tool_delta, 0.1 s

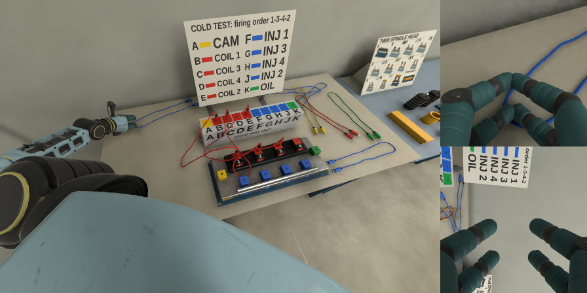R 454 153 228, -33 21 92, -16 -97 16, 30, tips 19 -23 131, 19 23 131, -19 23 131, -19 -23 131. L -431 543 488, 9 64 76, 99 0 -12, 0, tips 19 3 129, 19 -6 131, -19 -4 130, -19 5 132. Base. Head 25 58. Camera 1391, 0 85 53, 100 0 0

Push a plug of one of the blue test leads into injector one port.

R500500500500500500499t500500499i500500500m500500500r500500500 L475509471493500506500t500474482i500540465m500538467r500458463 B500500500
